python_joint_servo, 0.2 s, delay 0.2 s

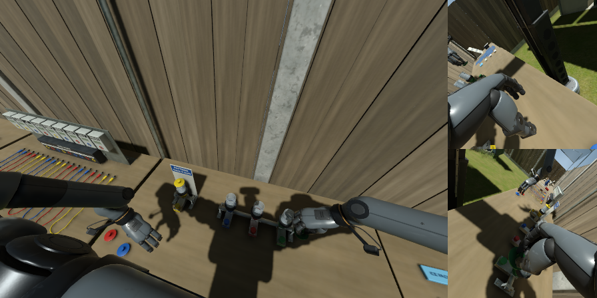R joints 67 86 -96 124 117 -33 -66, 402 -203 213, 1 0 -100, -4 100 0, 7, tips 16 36 123, 25 61 124, 6 59 124, -13 55 120. L joints 16 101 -71 116 132 -39 -120, 217 386 116, -1 1 -100, 20 98 1, 67, tips 17 -5 124, 27 -88 125, 6 -89 125, -16 -88 121. Torso joints 871. Base. Camera 130 23 811, 70 21 -68, 29 -96 0
right.servo_j([1.162, 1.493, -1.678, 2.169, 2.034, -0.578, -1.154])
right.gripper.move(0.007)
right.move_thumb(0.016, 0.036, 0.123)
right.move_index(0.025, 0.061, 0.124)
right.move_middle(0.006, 0.059, 0.124)
right.move_ring(-0.013, 0.055, 0.120)
left.servo_j([0.276, 1.757, -1.245, 2.027, 2.309, -0.689, -2.093])
left.gripper.move(0.067)
left.move_thumb(0.017, -0.005, 0.124)
left.move_index(0.027, -0.088, 0.125)
left.move_middle(0.006, -0.089, 0.125)
left.move_ring(-0.016, -0.088, 0.121)
torso.move(0.871)
base.move(0.000, 0.000, 0.000)

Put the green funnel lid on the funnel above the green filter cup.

right.servo_j([1.250, 1.307, -1.664, 1.978, 2.085, -0.603, -1.072])
right.gripper.move(0.000)
right.move_thumb(0.017, 0.046, 0.120)
right.move_index(0.025, 0.055, 0.123)
right.move_middle(0.006, 0.057, 0.123)
right.move_ring(-0.013, 0.056, 0.120)
left.servo_j([0.155, 1.690, -1.230, 1.658, 2.610, -0.803, -2.432])
left.move_thumb(0.017, -0.004, 0.124)
left.move_index(0.027, -0.087, 0.125)
torso.move(0.869)
